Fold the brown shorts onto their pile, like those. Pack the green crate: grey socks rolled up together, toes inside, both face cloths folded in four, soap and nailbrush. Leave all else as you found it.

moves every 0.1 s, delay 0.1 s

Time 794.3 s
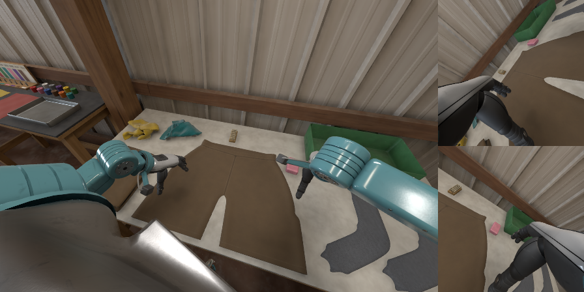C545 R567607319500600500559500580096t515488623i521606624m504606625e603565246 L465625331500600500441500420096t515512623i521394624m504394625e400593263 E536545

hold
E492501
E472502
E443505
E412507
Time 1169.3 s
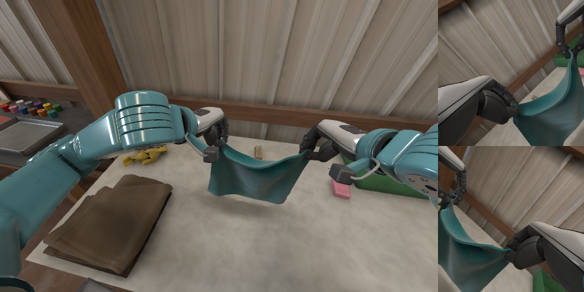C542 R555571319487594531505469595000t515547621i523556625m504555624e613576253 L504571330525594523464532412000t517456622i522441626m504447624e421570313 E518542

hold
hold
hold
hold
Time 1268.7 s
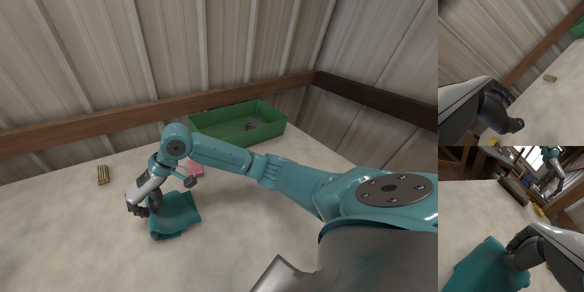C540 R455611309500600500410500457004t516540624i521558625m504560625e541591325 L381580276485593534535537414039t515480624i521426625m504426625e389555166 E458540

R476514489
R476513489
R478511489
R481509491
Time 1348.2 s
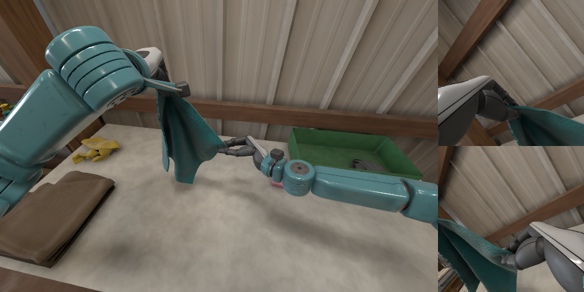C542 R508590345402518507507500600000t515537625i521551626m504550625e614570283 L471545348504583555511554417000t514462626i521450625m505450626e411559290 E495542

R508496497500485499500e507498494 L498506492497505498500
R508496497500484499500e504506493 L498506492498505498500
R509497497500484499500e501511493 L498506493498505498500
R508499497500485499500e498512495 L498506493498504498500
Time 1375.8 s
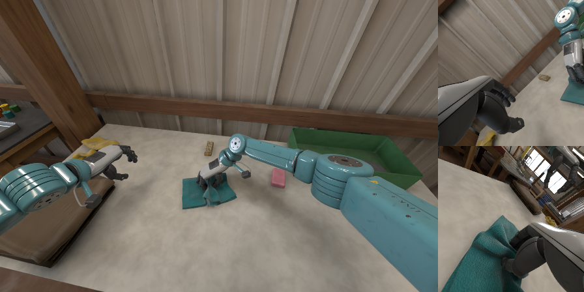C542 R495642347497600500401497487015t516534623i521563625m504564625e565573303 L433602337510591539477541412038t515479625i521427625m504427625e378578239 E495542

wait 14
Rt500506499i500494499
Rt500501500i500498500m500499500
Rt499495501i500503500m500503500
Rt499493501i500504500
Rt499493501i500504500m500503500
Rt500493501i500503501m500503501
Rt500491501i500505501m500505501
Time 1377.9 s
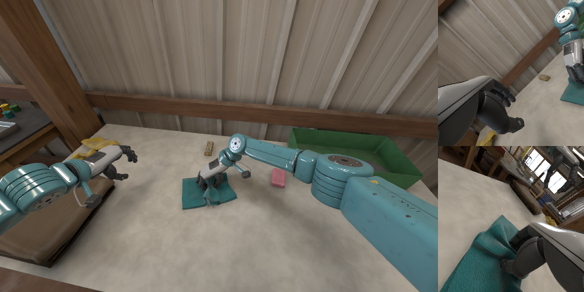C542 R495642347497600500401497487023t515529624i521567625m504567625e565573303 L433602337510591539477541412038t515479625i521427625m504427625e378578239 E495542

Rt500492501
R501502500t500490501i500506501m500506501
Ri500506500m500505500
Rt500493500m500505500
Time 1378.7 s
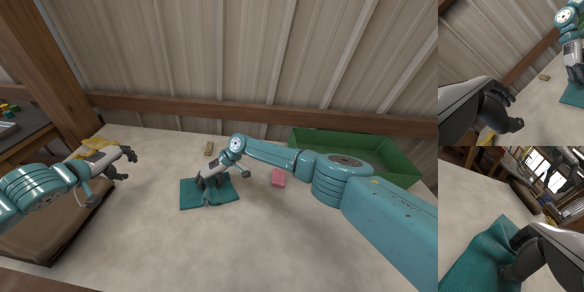C542 R496642347497600500401497487044t515517624i521576625m504576625e566573303 L433602337510591539477541412038t515479625i521427625m504427625e378578239 E495542

Rt501495500i500503500
Rt501493500i500505499m500505500
R501502499
Rt501493500i500505500m501505500
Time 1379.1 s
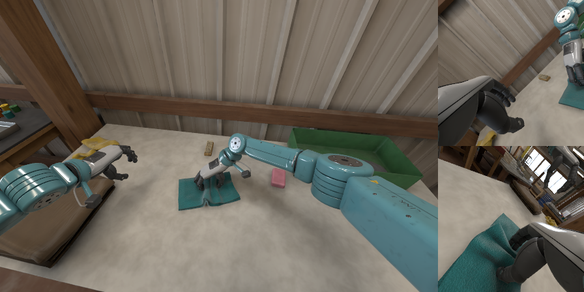C542 R496642347497600500401497487052t515513624i521580625m504580625e565573303 L433602337510591539477541412038t515479625i521427625m504427625e378578239 E495542

hold
Rt500494500i500505501m500505501
Rt500496500i500503500
R501503500t500495500i500504500m500504500
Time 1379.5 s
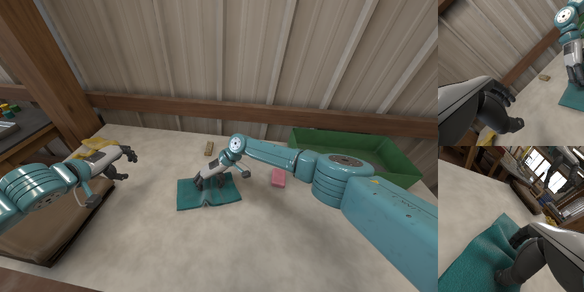C542 R495642346497600500401497487064t515507624i521586625m505586625e566573303 L433602337510591539477541412038t515479625i521427625m504427625e378578239 E495542

hold
R501502500t500495500i499505500m500505500
hold
Rt500494500i499505500m500505500
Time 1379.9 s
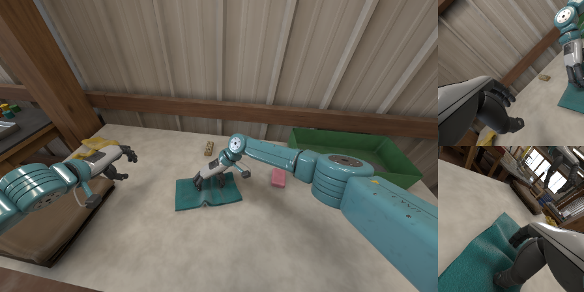C542 R495642346497600500401497487073t515503624i521591625m504591625e566573303 L433602337510591539477541412038t515479625i521427625m504427625e378578239 E495542

hold
R501503500t500499500i500501500
Rt500509500i501495500m500497500
Rt500515500i500491500m500494500
R501502500t501517500i500490500m500494500
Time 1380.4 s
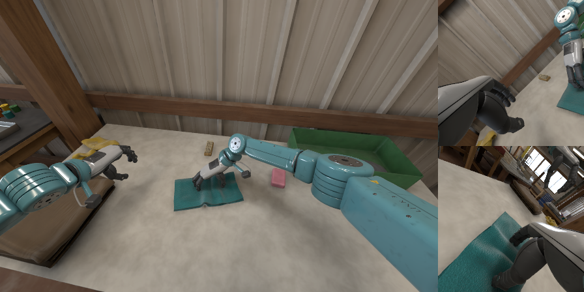C542 R496642346497600500401497487074t515503624i521591625m504592625e566573303 L433602337510591539477541412038t515479625i521427625m504427625e378578239 E495542

Ri500492500m500494500
Ri500494500m500494500
Rt500503500m500495500
Ri500497500m500496500
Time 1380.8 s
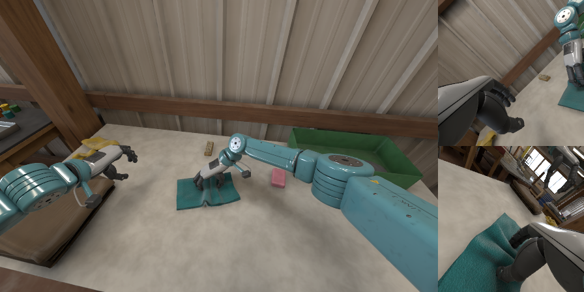C542 R496642347497600500401497487053t516516624i521582625m505585625e566573303 L433602337510591539477541412038t515479625i521427625m504427625e378578239 E495542

Rm500497500
Rt500501500
Rt500499500i501500500m500499500
Rt500494500i500505500m500504500
Rt500488500i500510500m500509500
Rt500486500i500511500m500511500
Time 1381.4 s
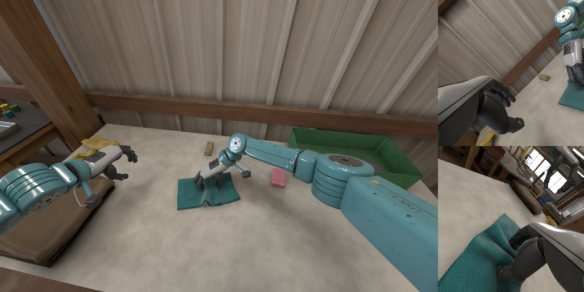C542 R496642347497600500401497487055t515514624i521583625m505584625e566573303 L433602337510591539477541412038t515479625i521427625m504427625e378578239 E495542

Rt500487500i500509500m500509500
Rt500490500i500506500m499506500
Rt500492499i500504499
hold
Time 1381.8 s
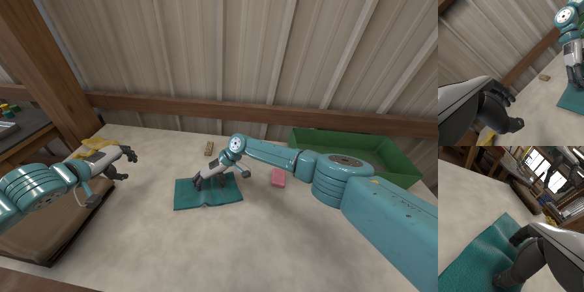C542 R496642346497600500401497487078t515501625i521593626m504594625e566573303 L433602337510591539477541412038t515479625i521427625m504427625e378578239 E495542

Rt500495499i500504499m500504500
Ri500504500
Rt500495500i500505500m500505500
R501501500i500501501
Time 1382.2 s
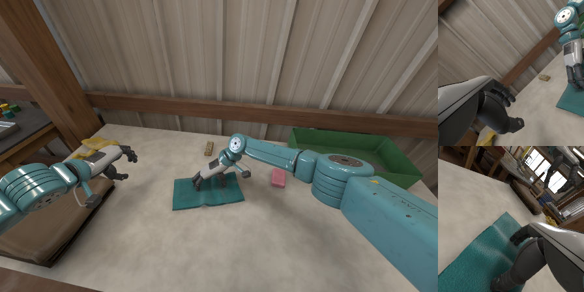C542 R496642346497600500401497487088t515495624i521598625m504598625e566573303 L433602337510591539477541412038t515479625i521427625m504427625e378578239 E495542

Rt500495500i500502501m500505500
R501502500i500500501
Rt501496499i500502500m501505500
hold
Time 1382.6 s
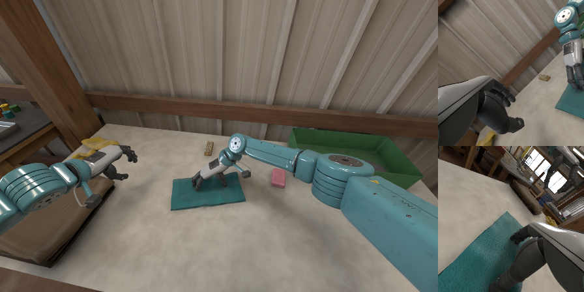C542 R496642346497600500401497487096t515490624i521601626m504603625e566573303 L433602337510591539477541412038t515479625i521427625m504427625e378578239 E495542

R501501500t501496499i500504499m501505500
Ri500504499
Rt501495498i500505498m500505499
R501502500
Ri500501500
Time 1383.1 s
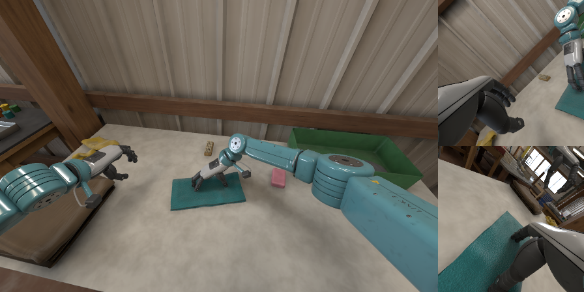C542 R496642346497600500401497486096t515486622i521606624m505609625e566573303 L433602337510591539477541412038t515479625i521427625m504427625e378578239 E495542

Rt500499499m499500500
hold
Rt501501499m499499500
Rt502501500m500498501
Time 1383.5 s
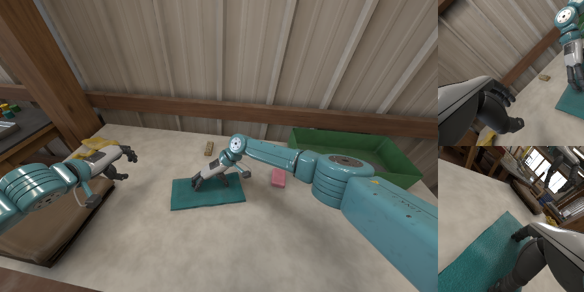C542 R496642346497600500401497486096t515485621i521606624m504609625e566573303 L433602337510591539477541412038t515479625i521427625m504427625e378578239 E495542

R500501500t503503501m500498501
Rt503504501m500497501
Rt503505501
Rt503505501m500497500
R500502500
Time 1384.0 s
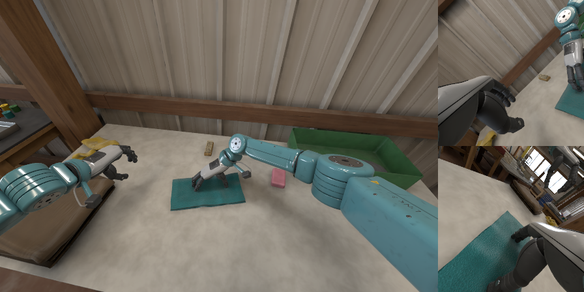C542 R496642346497600500401497486096t519489622i521606624m504607625e566574303 L433602337510591539477541412038t515479625i521427625m504427625e378578239 E495542

Rt502503501
R500501499
Rt500502500
R500501500t499502500
hold
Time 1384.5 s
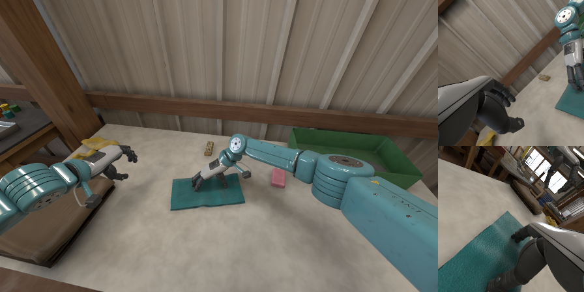C542 R496642346497600500401497486096t520490622i521606624m504606625e566573303 L433602337510591539477541412038t515479625i521427625m504427625e378578239 E495542

Rt499502501
Rt498502501
Rt501501501
Rt499501500m500499501
Rt501501500
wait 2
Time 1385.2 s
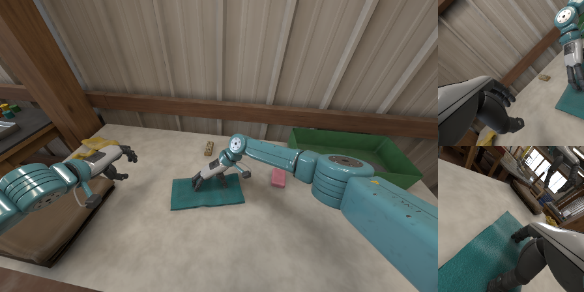C542 R496642346497600500401497486096t519491622i521606624m504606626e566573303 L433602337510591539477541412038t515479625i521427625m504427625e378578239 E495542

Rt498501500
Rt501501500
Rt498501501m500499500
Rt501501501
Rt499502501
R500501500
Rt500501500
Rt500501500
Rt499501500
Rm500500499
Rt501501500
Rt498501500
Rt501501500
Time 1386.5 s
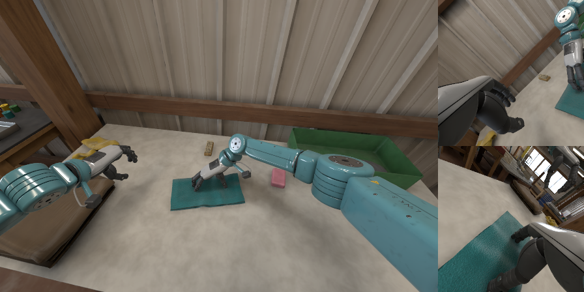C542 R496642346497600500401497487096t519491622i521606624m504606625e566573303 L433602337510591539477541412038t515479625i521427625m504427625e378578239 E495542

Rt498501500
Rt501501501m500500501
R500501500t499502501
Rt501501501
Rt499501500
Rt501501500
Rt500501500
Rt499501500
Rt501501500
Rt498501500
Rt501501500
Rt498501501
Rt501501501
Rt499501500
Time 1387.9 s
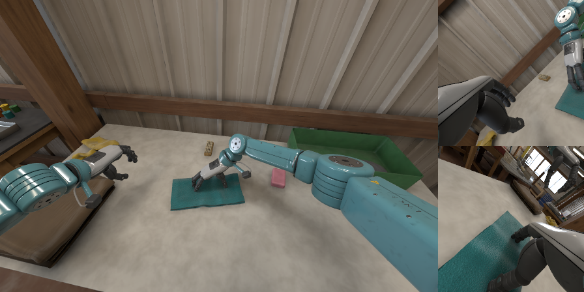C542 R496642346497600500401497487096t518491622i521606624m504606625e566574303 L433602337510591539477541412038t515479625i521427625m504427625e378578239 E495542

Rt500501500
hold
Rt499501500
Rt501501500
Rt499501500
Rt501501501
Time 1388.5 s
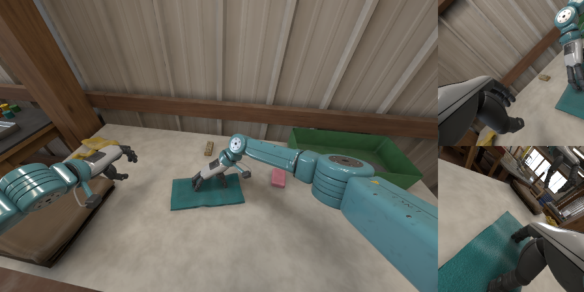C542 R496642346497600500401497487096t518491622i521606624m504606625e566573303 L433602337510591539477541412038t515479625i521427625m504427625e378578239 E495542

Rt499501501
Rt501501501
Rt500501500
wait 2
Rt499501500
Rt501501500
Rt498501500m501500499
R500500500t501501500
R500496500t499501500
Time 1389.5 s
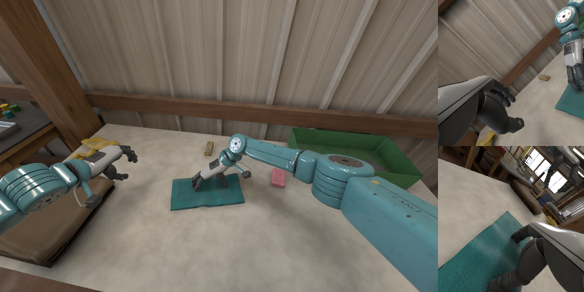C542 R496642346497600500401497487096t518491622i521606624m505606625e566573303 L433602337510591539477541412038t515479625i521427625m504427625e378578239 E495542

R500492500t502501500
R500489501t499501501m500500501
R500489501t499497501m499500501
R500493500t496496501
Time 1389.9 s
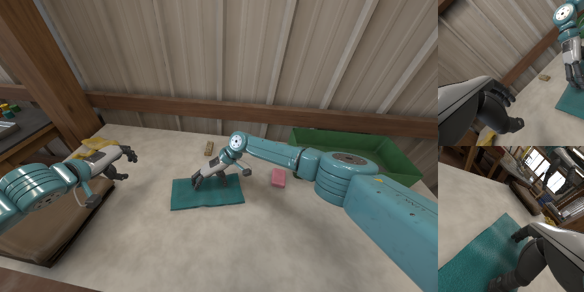C542 R496638347497600500401497487096t518491623i521606624m505607625e567572303 L433602337510591539477541412038t515479625i521427625m504427625e378578239 E495542

R500497500499500499500
Rt500498500
Rt500499500
Rt500501500i500497501m500499500
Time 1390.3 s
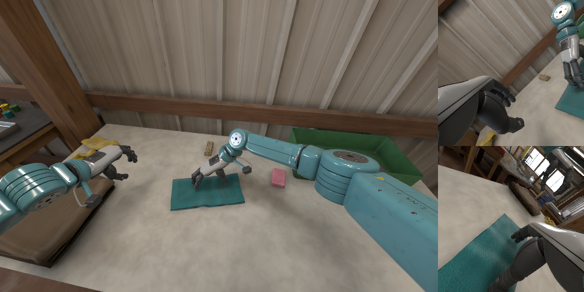C542 R496638347498600499401498487096t516488623i521606624m504606625e567571304 L433602337510591539477541412038t515479625i521427625m504427625e378578239 E495542

Rt499506501i500490501m500494500
Rt499511501i500485501m500488500
Rt500515501i500487500m500488500
Rt500513500i500496500m500488500
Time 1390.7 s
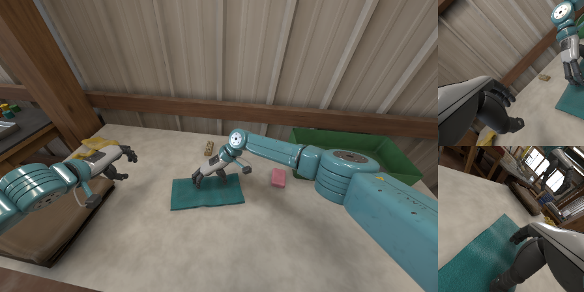C542 R496638347498600499401498487080t515499624i521591625m504596625e567571304 L433602337510591539477541412038t515479625i521427625m504427625e378578239 E495542

Rt500505500i500495500m500495500
Rt500504500m500495500
Rt500504500i500499500m500499500
Rt500509500i500498500m500498500
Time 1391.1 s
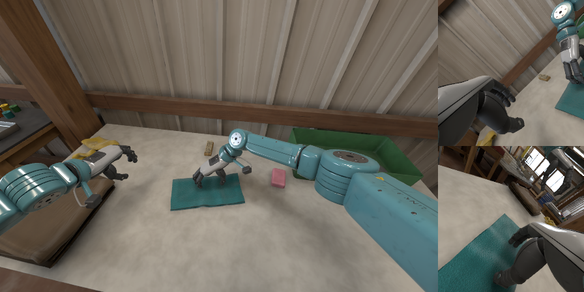C542 R496638347498600499401498487066t515507624i521587625m504589625e567571304 L433602337510591539477541412038t515479625i521427625m504427625e378578239 E495542

Rt500501500
Ri500499500m500498500
Rm500498500
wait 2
R499503499501502501500
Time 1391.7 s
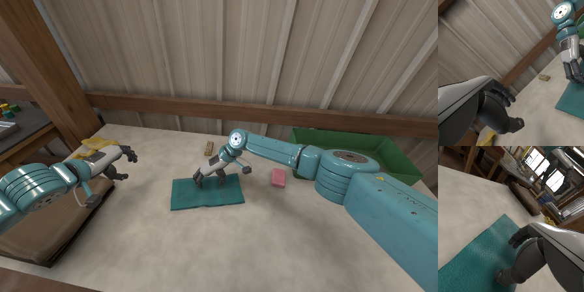C542 R496638347498600499401498487063t515508624i521586625m504587625e567571304 L433602337510591539477541412038t515479625i521427625m504427625e378578239 E495542

R498505498
R498506498
R499505499500501500500
R500504500
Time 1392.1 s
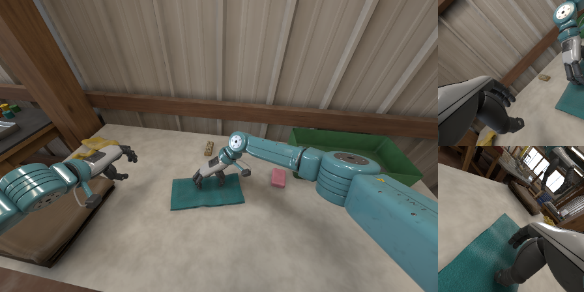C542 R495639346497600500401497488063t515508624i521586625m504586625e568572303 L433602337510591539477541412038t515479625i521427625m504427625e378578239 E495542

hold
R500500500
hold
hold
R500501500
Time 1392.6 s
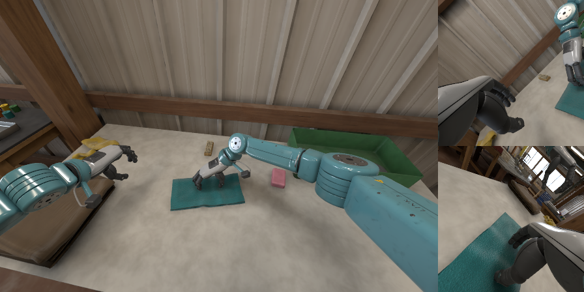C542 R495640346497600500401497489063t515508624i521586625m504586625e568573303 L433602337510591539477541412038t515479625i521427625m504427625e378578239 E495542

R500504500
R500506500
R499507500
R499506500
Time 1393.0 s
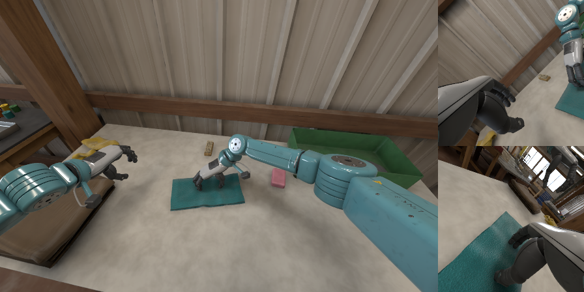C542 R495642346497600500401497489064t515508624i521586625m504586625e567574303 L433602337510591539477541412038t515479625i521427625m504427625e378578239 E495542

R500503500
hold
Rt499500500
Rt499503500i500499500m500499500
Rt500508500i500495500m500497500
Rt500514500i500492500m500496500
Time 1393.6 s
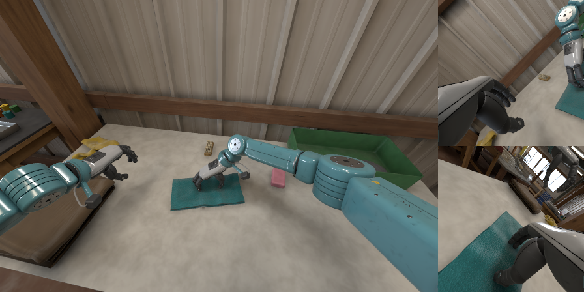C542 R495642346497600500401497489063t515507624i521586625m504586625e566574303 L433602337510591539477541412038t515479625i521427625m504427625e378578239 E495542

Rt500515499i500491499m500495499
Rt501513498i500491499m500494499
Rt500508499m500494500
Rt500503500i500497500
